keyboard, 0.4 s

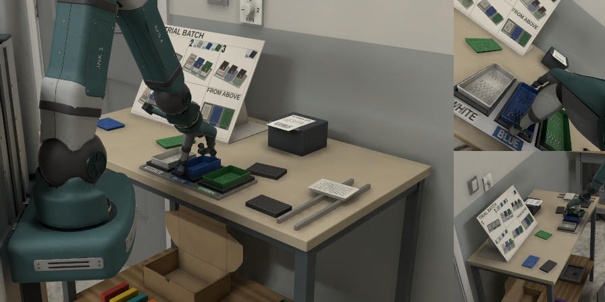R -69 547 1379, -10 98 14, 68 -3 73, 66, tips 14 -9 124, 14 100 125, 6 43 68. Base. Camera 581, 0 35 94, 100 0 0

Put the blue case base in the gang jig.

> d6 f4 s2 k1 x15
